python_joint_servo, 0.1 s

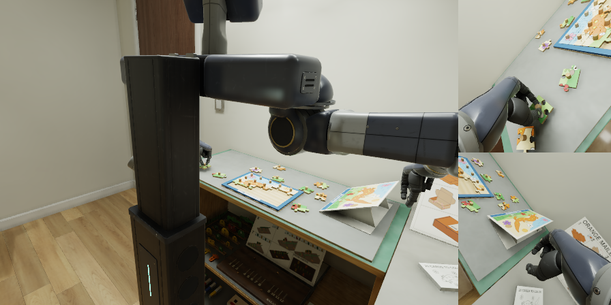R joints 101 98 -99 103 118 -45 -35, 403 -410 190, 3 2 -100, 91 42 4, 12, tips 15 28 125, 15 66 126, 6 44 74, -10 40 66, -21 39 60. L joints -82 -38 112 90 64 -76 -46, 409 446 50, 4 -2 -100, -94 33 -4, 0, tips 15 -35 124, 16 -56 125, 6 -44 70, -10 -40 62, -21 -39 56. Torso joints 634. Base. Camera -398 -443 518, 71 63 -32, 68 -74 4
right.servo_j([1.762, 1.715, -1.728, 1.793, 2.058, -0.787, -0.612])
right.gripper.move(0.012)
right.move_thumb(0.015, 0.028, 0.125)
right.move_index(0.015, 0.066, 0.126)
right.move_middle(0.006, 0.044, 0.074)
right.move_ring(-0.010, 0.040, 0.066)
right.move_little(-0.021, 0.039, 0.060)
left.servo_j([-1.422, -0.671, 1.961, 1.576, 1.123, -1.328, -0.797])
left.gripper.move(0.000)
left.move_thumb(0.015, -0.035, 0.124)
left.move_index(0.016, -0.056, 0.125)
left.move_middle(0.006, -0.044, 0.070)
left.move_ring(-0.010, -0.040, 0.062)
left.move_little(-0.021, -0.039, 0.056)
torso.move(0.634)
base.move(0.000, 0.000, 0.000)

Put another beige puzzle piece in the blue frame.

right.servo_j([1.762, 1.714, -1.729, 1.793, 2.058, -0.787, -0.613])
right.move_thumb(0.015, 0.027, 0.125)
right.move_middle(0.006, 0.043, 0.074)
right.move_ring(-0.010, 0.040, 0.065)
right.move_little(-0.021, 0.039, 0.059)
left.servo_j([-1.407, -0.649, 1.972, 1.703, 1.046, -1.364, -0.634])
left.move_thumb(0.017, -0.050, 0.118)
left.move_index(0.019, -0.040, 0.119)
left.move_middle(0.006, -0.044, 0.067)
left.move_ring(-0.010, -0.040, 0.060)
left.move_little(-0.021, -0.039, 0.054)
